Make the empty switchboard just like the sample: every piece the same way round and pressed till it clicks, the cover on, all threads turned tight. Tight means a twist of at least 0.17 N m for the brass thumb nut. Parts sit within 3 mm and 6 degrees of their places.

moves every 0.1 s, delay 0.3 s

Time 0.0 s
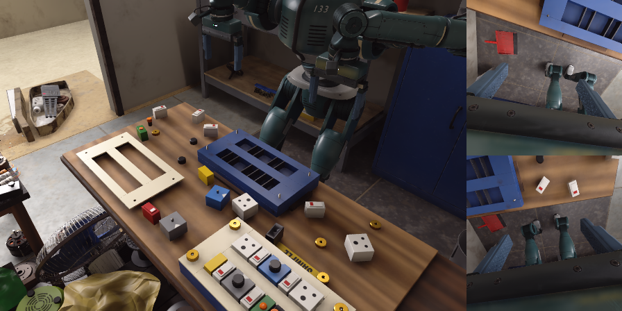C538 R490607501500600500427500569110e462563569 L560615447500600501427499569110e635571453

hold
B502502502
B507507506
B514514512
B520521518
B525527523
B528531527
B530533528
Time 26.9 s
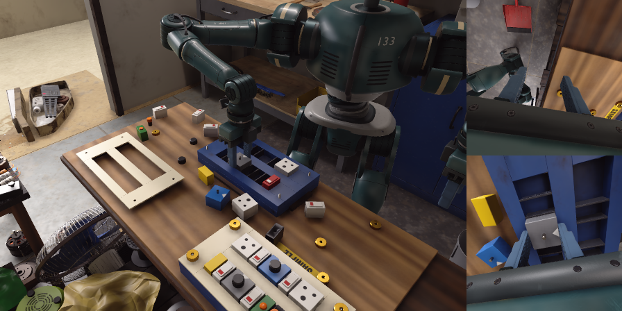C538 R502653442500600499574501568044e458584501 L614636388500600500427500432056e686572407

R500500501
R500499501
hold
hold
hold
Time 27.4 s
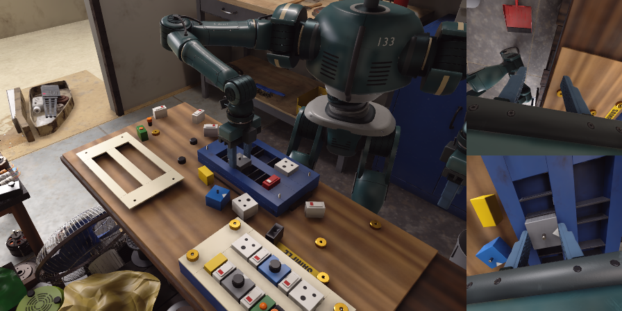C538 R502653442500600500574500568044e458584501 L613636388500600500427500432056e686572407

R500499500500500500512
hold
hold
hold
R500499500
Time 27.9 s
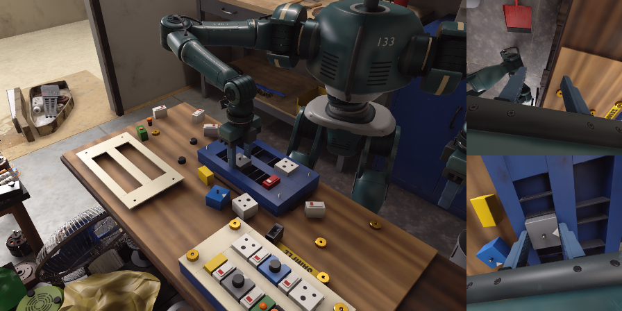C538 R502653442500600500574500568051e458584501 L613636388500600500427500432056e686572407

R500493500
R499487502500500500503
R491483513500499500500
R482481525500498500500
R475486536500496500500
R471494543501495500500
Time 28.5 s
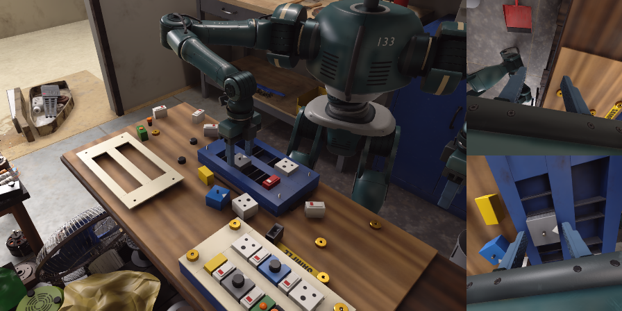C538 R502650443500600500574500568059e458583502 L613636388500600500427500432056e686572407

R469499546501495500500
R468500546500494500500
R469500546500494501500
R470500547501494501500e526522559
R472500549501494500500e532523555
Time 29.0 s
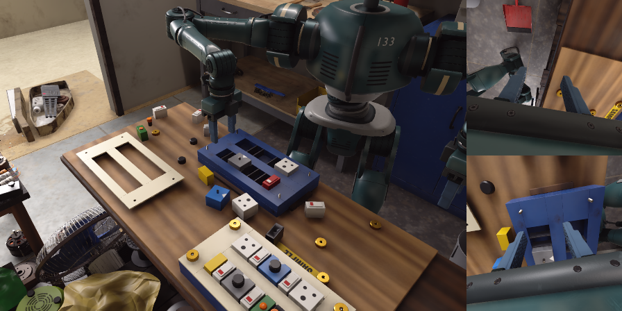C538 R489644463500600500569500573059e459588532 L613636388500600500427500432056e686572407

R476500550501495500500e537524552
R480501551501495501500e541519547
R483502552500494501500e546508545
R486505548501495500500e543493539
R488508542501496500500e538490529
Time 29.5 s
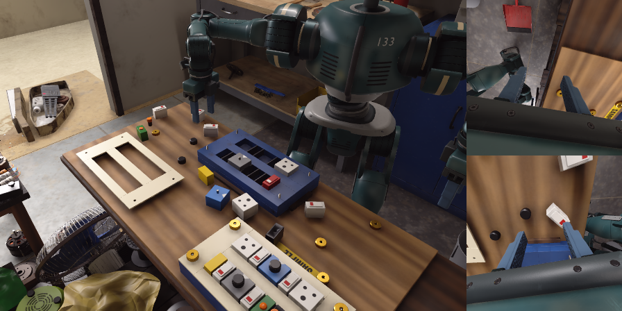C538 R475644490501600499560500580059e476600564 L613636388500600500427500432056e686572407

R492511526e524494516
R496512512501499501500
R499508503
R500503500500500500500
hold
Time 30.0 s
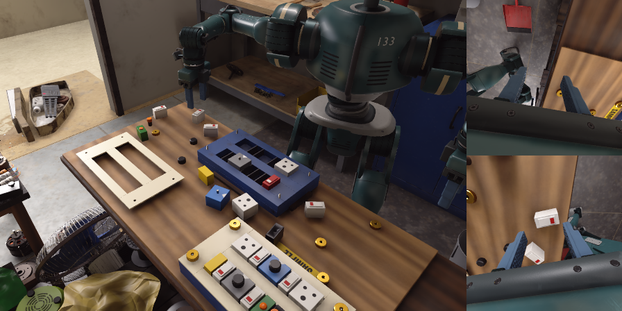C538 R469647513501600499554500584059e498599582 L613636388500600500427500432056e686572407

hold
R501504500
R502509499500501500500
R502514500
R501518500
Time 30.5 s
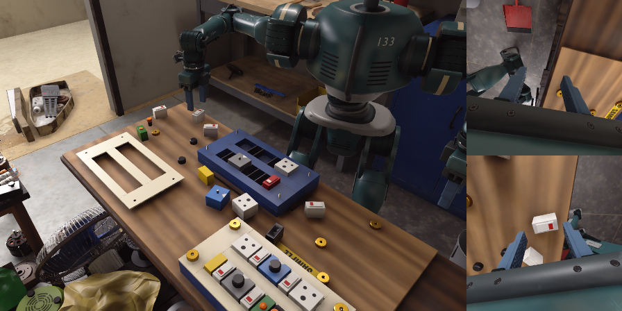C538 R468649514500600500553500585059e499599582 L613636388500600500427500432056e686572407

R501516500e501504500
R500511500e500504499
R500505500
R500502500
hold
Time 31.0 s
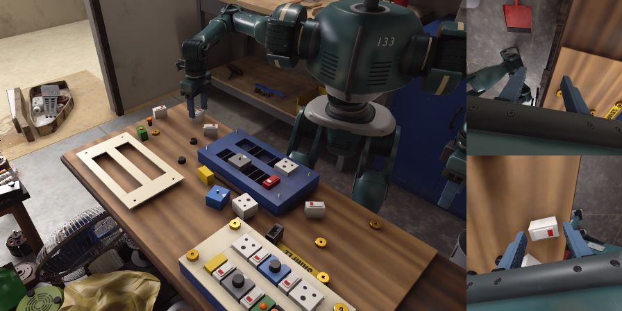C538 R469657514500600500554500584059e499599582 L613636388500600500427500432056e686572407

hold
R500499500500500500460
R500499500500500500460
R500500500500500500460
R500500500500500500460
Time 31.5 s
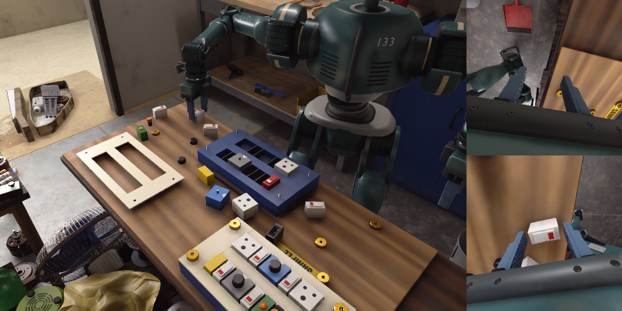C538 R469658514500600500554500584059e499600582 L613636388500600500427500432056e686572407

R500500500500500500490
R500500500500500500490
R500499500500500500490
R500494500
R500486499500499500500
R501475497500492500500
R503466492500483500500e491499495
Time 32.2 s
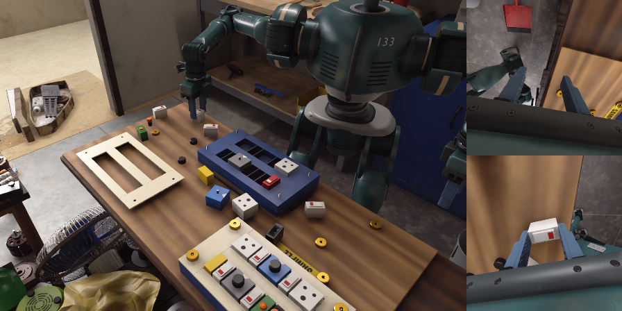C538 R469658514500600500554500584044e499600582 L613636388500600500427500432056e686572407

R506465481500473500500e479500487
R510468469500465500500e467490478
R513480460501461500500e459483469
R515491454501460500500
R515498452500460500500
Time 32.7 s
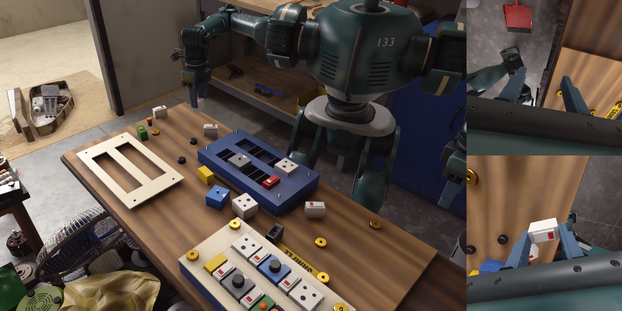C538 R470644510500600500531500595044e494599580 L613636388500600500427500432056e686572407

R516500453499460500500
R520500455499461500500
R524500456500460500500
R529500460500460500500
R534500464499460500500
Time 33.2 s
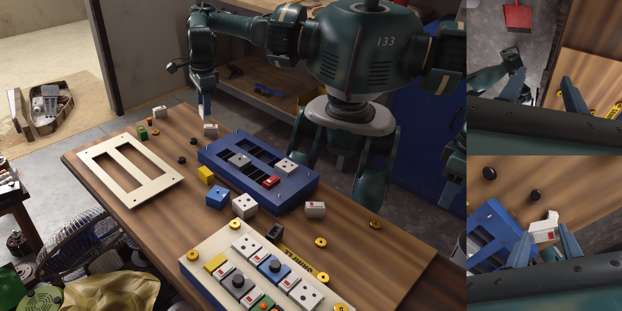C538 R477638485500600501457499590044e471592559 L613636388500600500427500432056e686572407

R539500469499460500500
R542500472500460500500e492493444
R544499474500460499500
R544499476500461499500
R544501477500460500500
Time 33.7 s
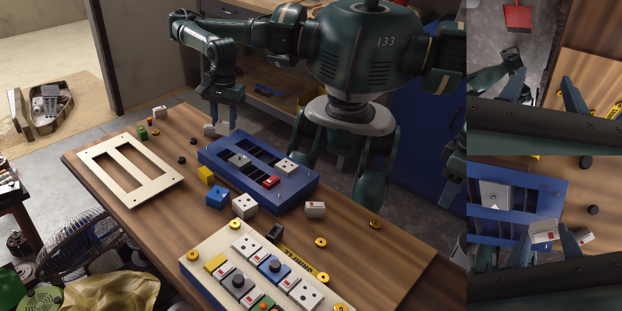C538 R493638463499600500406499534044e458589529 L613636388500600500427500432056e686572407

R543502476500461500500
R539506478500464500500
R532509483499470500500
R520511490499481499500
R509511495500491499500
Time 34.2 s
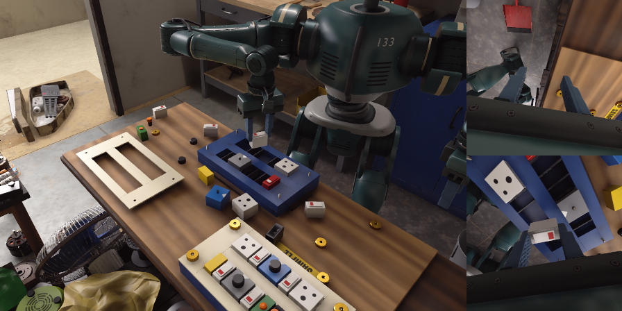C538 R517638449500600501409500459044e460586495 L613636388500600500427500432056e686572407

R502507499
R500503500
hold
hold
R500503500e500497500
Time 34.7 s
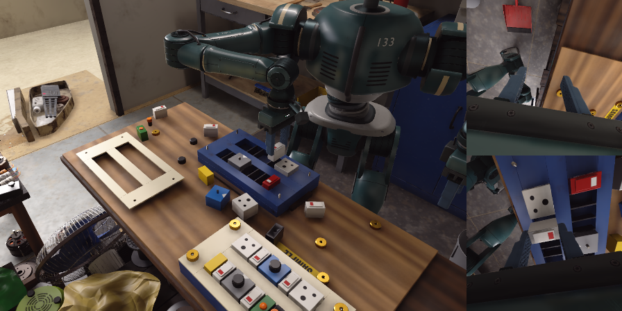C538 R527643443500600500427500432044e464589483 L613636388500600500427500432056e686572407

R499507500
R499509500
R500509500
R500507500
R500506500
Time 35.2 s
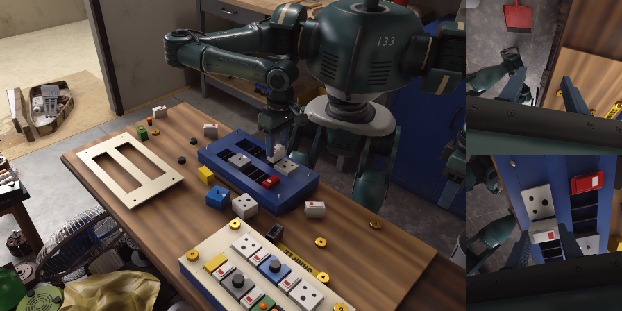C538 R526645443500600500426500432044e464589483 L613636388500600500427500432056e686572407

R500506500
R500506500
hold
hold
R500505500
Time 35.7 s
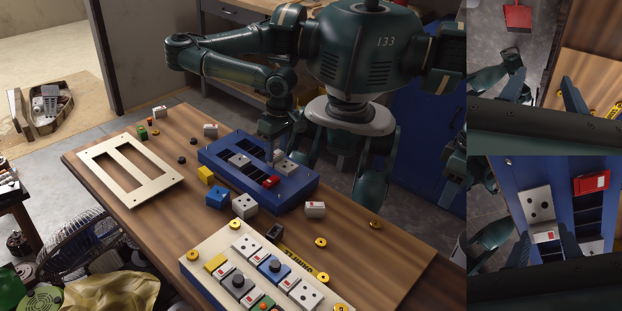C538 R526649443500600500426500432044e464591483 L613636388500600500427500432056e686572407

R500510500
R500512500
R500513500
R500515500
R499517500
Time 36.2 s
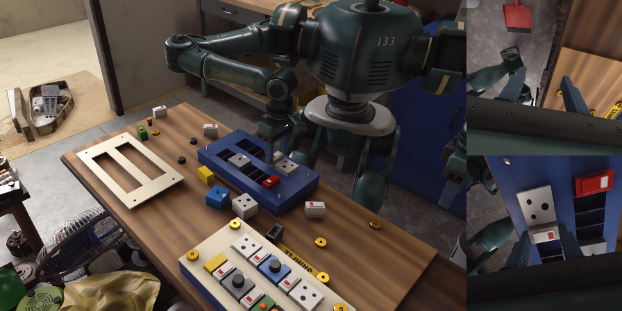C538 R527651443500600500426500432044e464592483 L613636388500600500427500432056e686572407

R500514500
R500513500
R500506500
R500500500
R500498500
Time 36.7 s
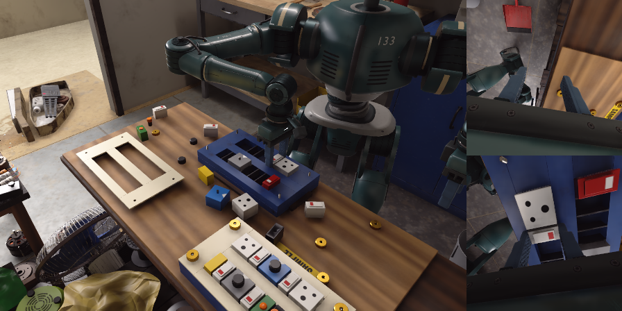C538 R527653443500600500426500432044e464593483 L614636388500600500427500432056e686572407

hold
hold
hold
R500498500500500500512
hold
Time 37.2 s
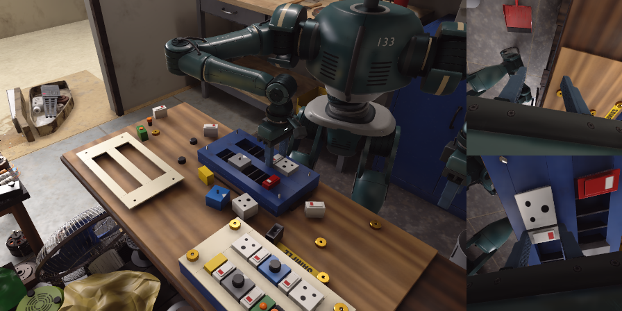C538 R527653443500600500426500432044e464594483 L613636388500600500427500432056e686572407

hold
hold
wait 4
R500500500
R500495500
R498488500500501500500
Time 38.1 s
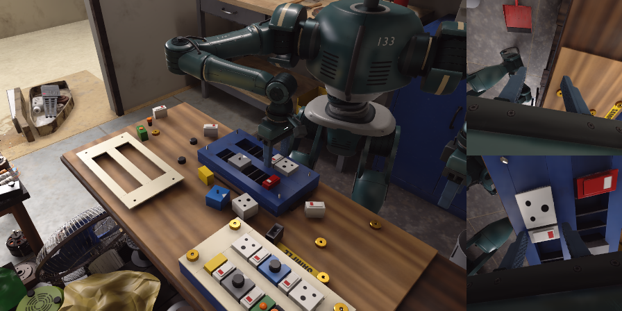C538 R527653443500600500426500432056e464593483 L613636388500600500427500432056e686572407

R488483501500506500500
R477480502500512500500
R464484502500522500500
R455491502500531500500
R451495502500535500500
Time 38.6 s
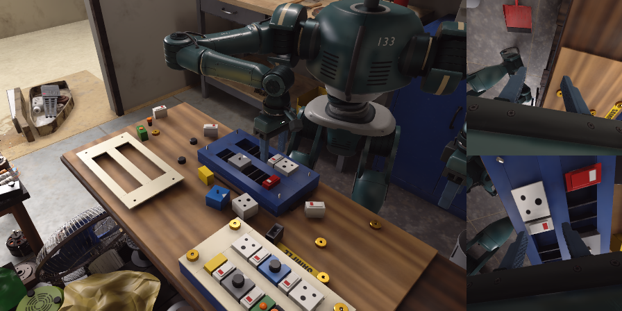C538 R523647443500600500422500437056e463591485 L613636388500600500427500432056e686572407

R451496502500536500500
R451497503500537500500
R450498503500537500500e498498532
R450498503500536500500e500496526
R451497502500536501500
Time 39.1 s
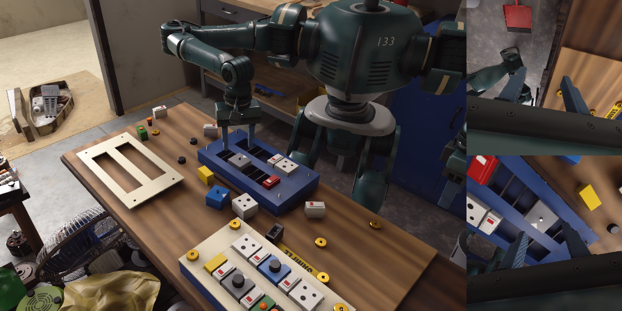C538 R498642445500600500400500494056e457589506 L613636388500600500427500432056e686572407

R456497502500532501500
R463498502500526500500
R474499502500515500500
R484499501500506501500
R493499500500502501500
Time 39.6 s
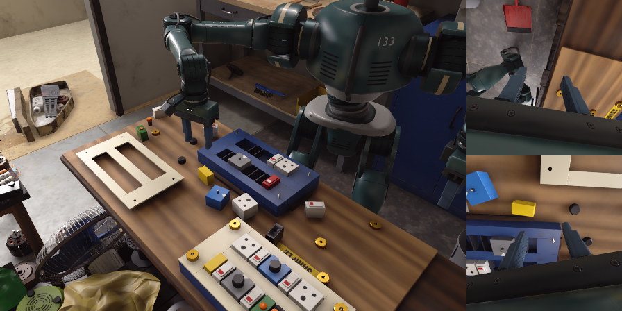C538 R472641448500600500417500556056e457589520 L613636388500600500427500432056e686572407

R498500500
hold
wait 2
B499496497
B497490492
B494483486
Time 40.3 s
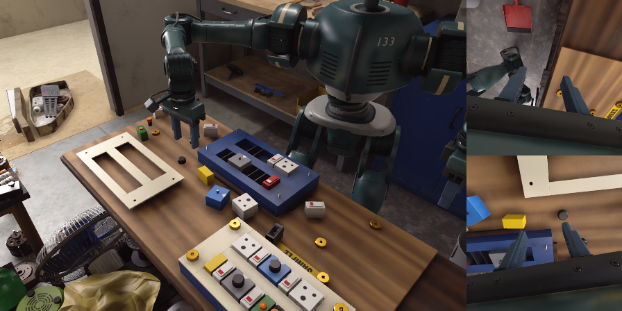C538 R466640449500600500424500564056e458589522 L613636388500600500427500432056e686572407

B492477482
B490473478
B489470475
B488468474
B488467473
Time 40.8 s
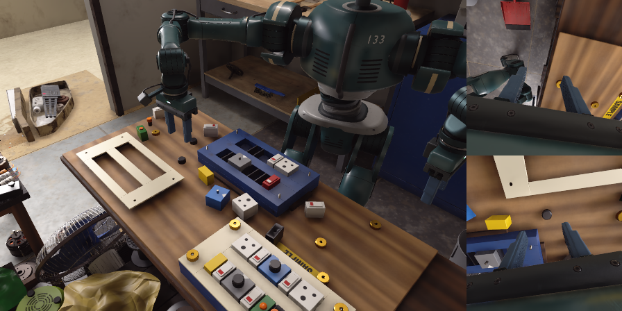C538 R459640458500600500426500567056e453589533 L604636392500600500424500435056e677572409

B488468474
B489470476
B491475479
B493480484
B495486489
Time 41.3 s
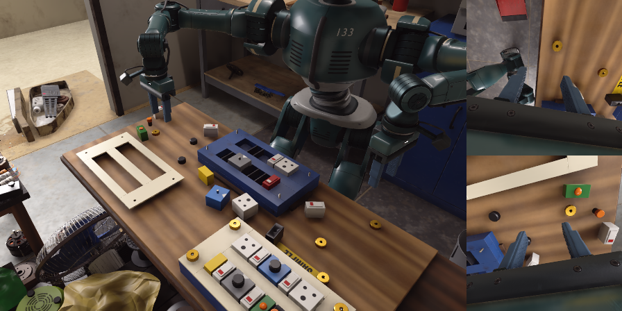C538 R442641485500600500433500574056e444589560 L580636405500600500418500443056e655572414

B497493494
hold
hold
hold
hold
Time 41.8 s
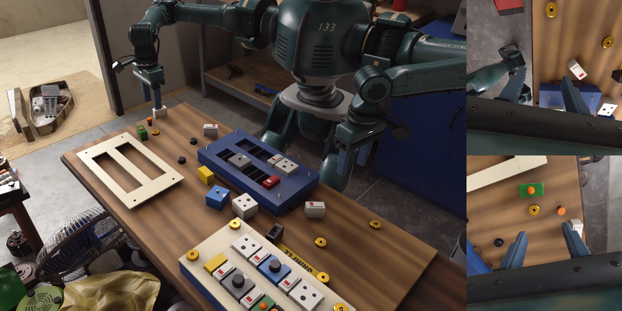C538 R434641502500600500437500578056e440589576 L567636413500600500415500447056e642572419

R500500500
hold
hold
hold
R506500496500501500482 L495503498500504500503
R515500492500503500500 L489508495500510500500
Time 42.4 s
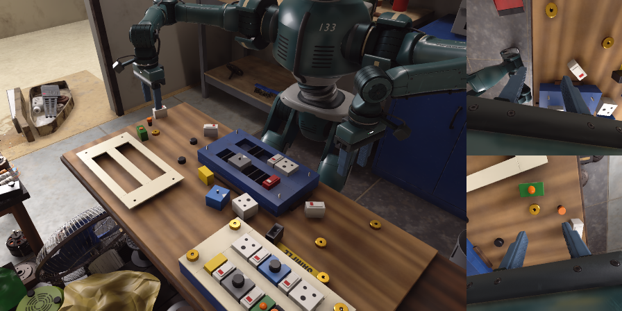C538 R435640501500600500437500578056e440589575 L567636413500600500415500447056e642572418

R528500484500505500500 L479515490500517500500
R539500478500507500500 L470520486500523500500
R546502473500508499500 L466522484500526500500
R548505472500507499500 L468521485500525500500
R544514475500507500500e498500461 L476516489500519500500
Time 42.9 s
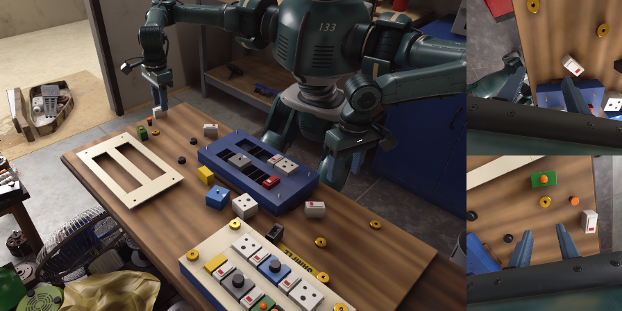C538 R444640496499600500442500581038e439589571 L560641410500600500406500465059e637572416

R535522481500506500500 L485510494500512500500e483501496
R520522489499504499500 L493504497500506501500
R508518496499502499500
R501510500
R500503500
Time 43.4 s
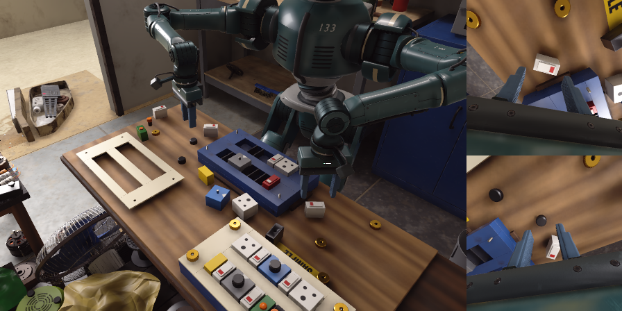C538 R466647482500600501452499588038e437590551 L547650405500600500400500500059e620574410

hold
hold
R499506500
R499513500
R500521500
R501525500
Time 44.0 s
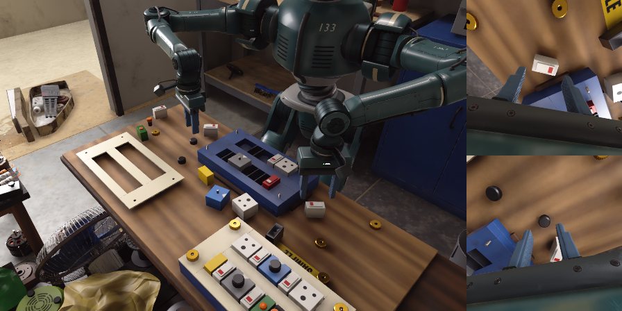C538 R466651481500600500454500589038e437592550 L547650405500600500400500500059e620573410

R500521500
R500515500
R500508500
hold
hold
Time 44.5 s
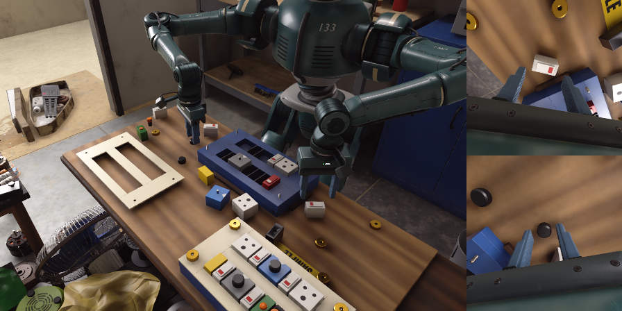C538 R466662481500600500454500589038e437596549 L547650405500600500400500500059e620573410

R500499500500500500462
hold
hold
hold
hold
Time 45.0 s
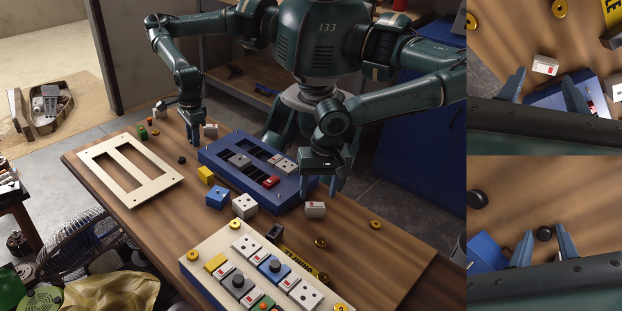C538 R466663481500600500454500589031e437597549 L547650405500600500400500500059e620573410

hold
R500499500
R500493500
R501484499
R504471496
R509461491
R519461480
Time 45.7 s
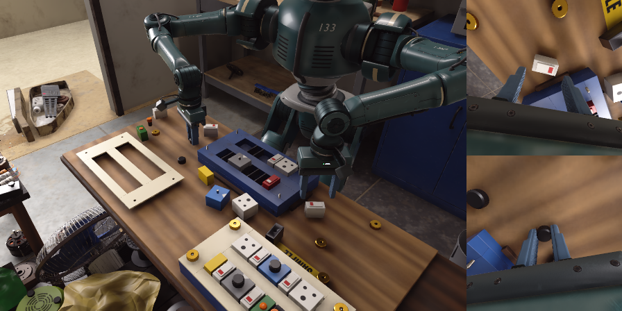C538 R466662481500600500454500589021e437596549 L547650405500600500400500500059e620573410

R530471469
R537484462e512490448
R540495460e518493445
R540499459
R540501459
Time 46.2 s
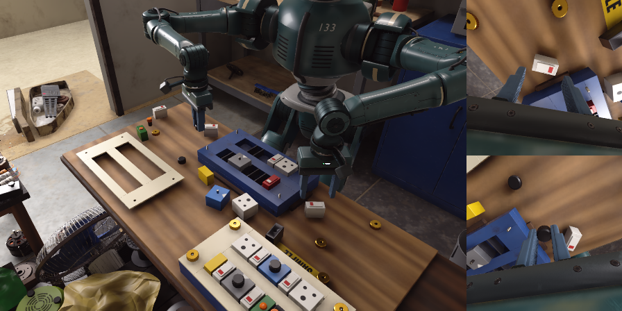C538 R474644472500600500453500589021e438590538 L547649405500600500400500500059e620573410

R538502461
R534504466
R523507477
R511508488
R503505495
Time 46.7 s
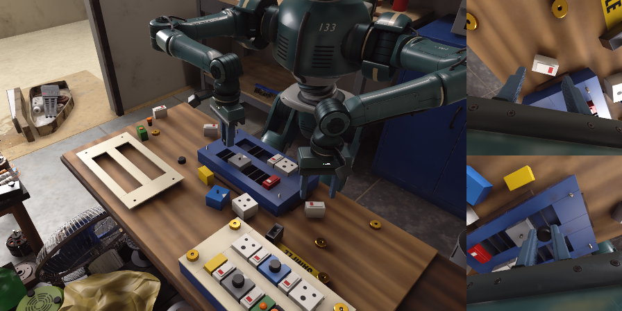C538 R495643449500600500454500589021e450588509 L547650405500600500400500500059e620573410

R500502499
hold
hold
R500502500
R500504500
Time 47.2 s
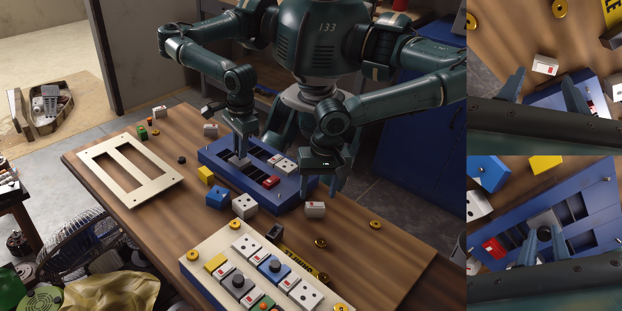C538 R502646442500600500453500589021e456590501 L547650405500600500400500500059e620573410

R500505500
R500506500
R499506500
R500506500
R500503500
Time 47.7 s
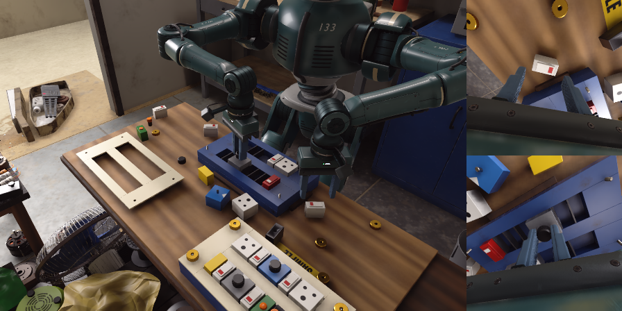C538 R502648442500600500454500589021e456591501 L547650405500600500400500500059e620573410

hold
hold
R500504500 L499504499500502500500
R500509500 L499509498500503500500
R500513500 L499516498
R500517501 L499520498
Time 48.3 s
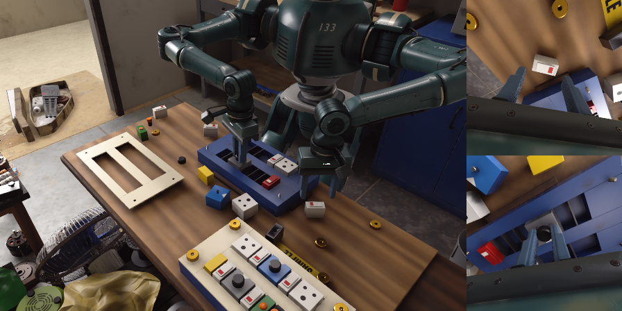C538 R502650442500600500453500589021e456592501 L547650405500600500400500500059e620573410

R500517501 L500517498
R500515501 L500511498
R500507501 L499506499
R500499501 L499502499
R500497501
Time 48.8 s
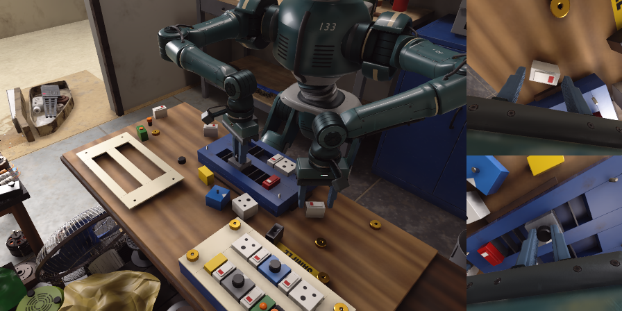C538 R501650442500600499454501589021e456592501 L547658404500600500400500503059e618577409

hold
hold
hold
R500497501501500500513 L500500500499500500460
L500500500499500500460
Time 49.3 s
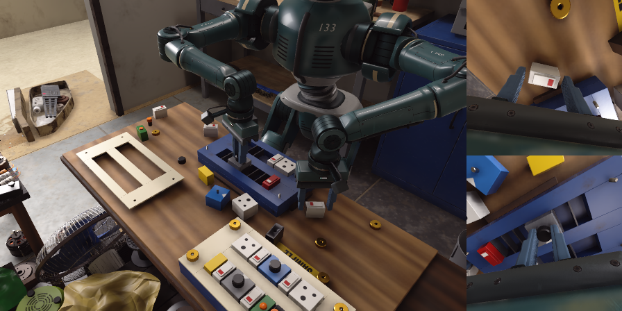C538 R501650442500600499454501589021e456592501 L547659404500600501400500503059e618578409

L500500501500500500460
L500501500501500500460
L500501500500500500490
L500501500500500500490
R500499500 L500500500500500500490
R500493499 L500495500
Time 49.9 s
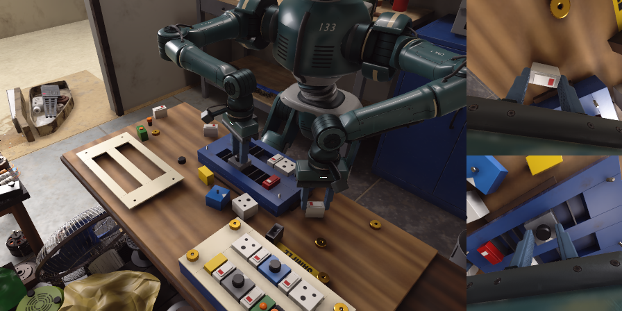C538 R501649443500600500454500589034e456592501 L547658404500600500400500503044e618577409

R499487501500500500525 L500488500
R495481512500499500500 L499477501500498500500
R489480525500496500500 L495468504500494500500
R481486539500486500500 L486464512500488500500e491480503
R477495548500476500500 L477466519500484500500
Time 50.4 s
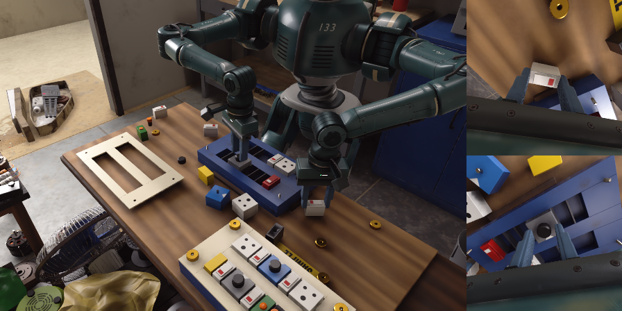C538 R501646442500600500454500589035e456590501 L547656404500600500400500503044e618576410

R475499551500469500500 L469477524500481500500
R475500552501464500500 L464489528500480500500
R475502552501462500500 L461496530500480500500e458489503
R475505551501463500500 L461499530500480500500e457490506
R478512546501465500500 L460500531500480501500
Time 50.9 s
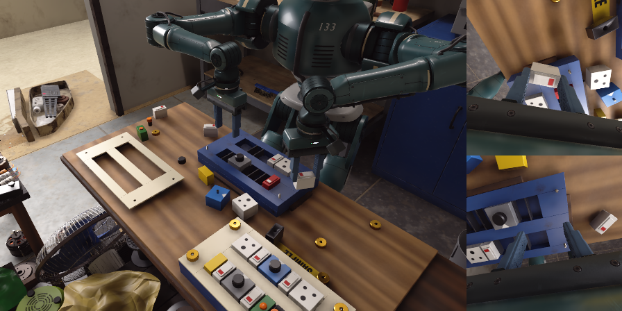C538 R492640464500600499427501569059e443588521 L537639412500600500402500478044e612567411

R482518537501470500500e494506546 L461502530500480501500
R489519522500481501500 L466507526500483501500
R496517509500491501500 L473510522500486501500
R499510501 L484511513500491501500
L493510504
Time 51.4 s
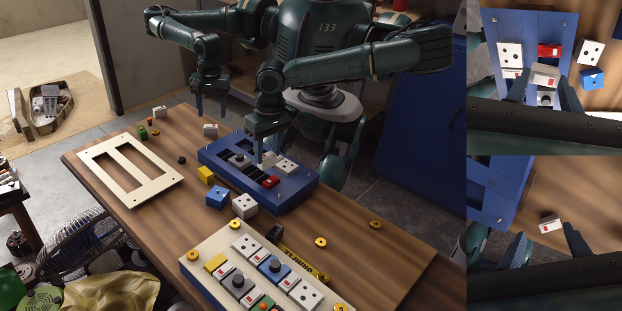C538 R481645490501600500400501510059e437591551 L516639430500600500417500444044e588563415

R501500500500500500500 L498507501
L500502500500500500500
hold
hold
L499504499
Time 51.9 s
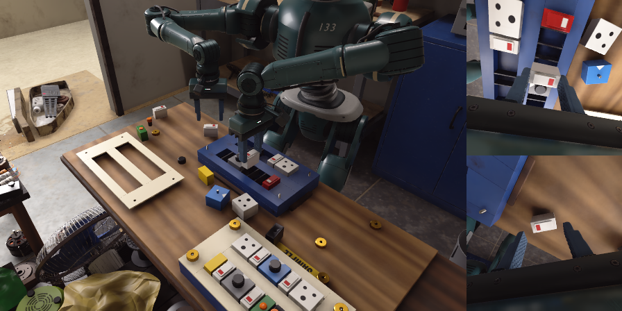C538 R480649492500600500400500501059e437592554 L508644437500600500426500433044e578565418

L499508499
L499510499
L500509500
L500508500
L500507500
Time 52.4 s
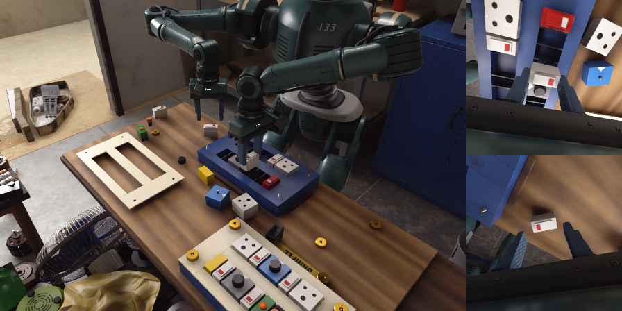C538 R480649492500600500400500501059e437592554 L508646436500600500426500433044e578566418

L500506500
L500505500
L500503500
hold
hold
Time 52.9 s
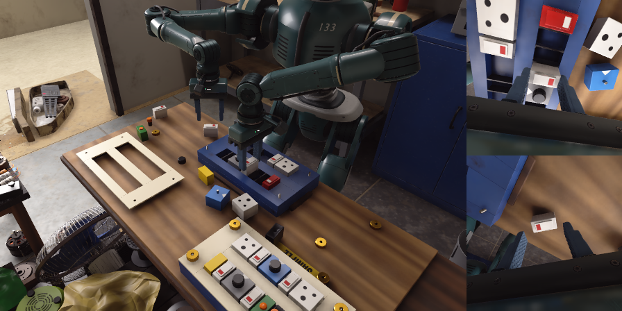C538 R480649492500600500400500501059e437592554 L508650436500600500426500433044e577568417

R499504500500501500500 L500506500
R499509499500502500500 L500510500
R500515499 L500513500
R500519500 L500514500
R500517500 L500515500
R499512499 L500519500
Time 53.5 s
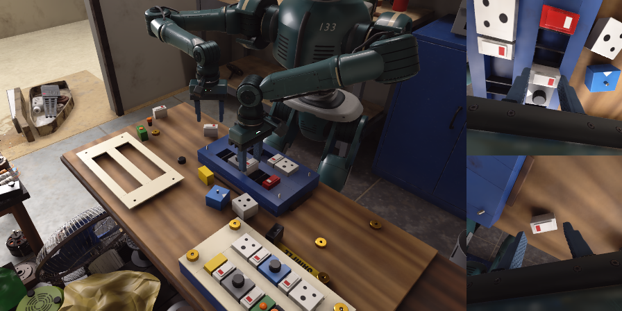C538 R480651492500600500400500503059e437593554 L508651436500600500426500433044e577569417

R499506499
R499502499 L500514500
L500507500500500500500e498500501
L500500500e500494502
L500499500e500497501
